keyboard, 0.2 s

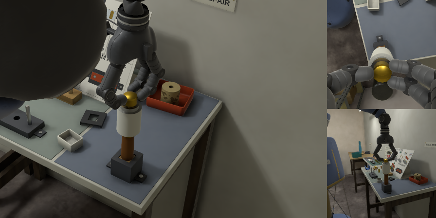R -25 532 716, 0 100 1, 68 -1 74, 22, tips 0 -23 158, 15 21 160, -15 21 160. Base. Camera 756, 5 61 79, 100 -9 0

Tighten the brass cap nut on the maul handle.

> r1 e1 x15
